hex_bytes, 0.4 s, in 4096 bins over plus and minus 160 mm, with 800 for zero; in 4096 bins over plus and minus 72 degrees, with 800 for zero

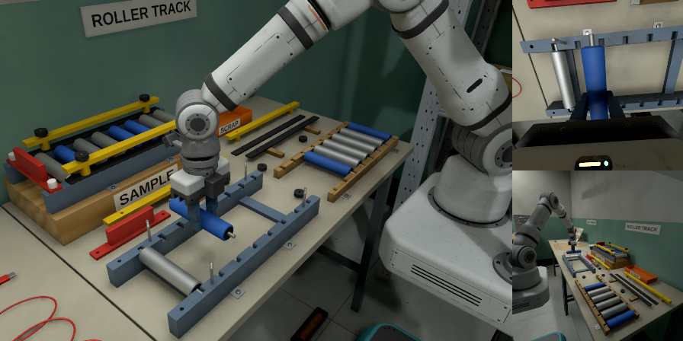R -91 498 621, 1 100 0, 62 -1 78, 33. Base. Camera 622, 1 52 85, 100 -2 0

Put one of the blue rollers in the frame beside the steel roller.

8096BEA1C800800800C83800800800
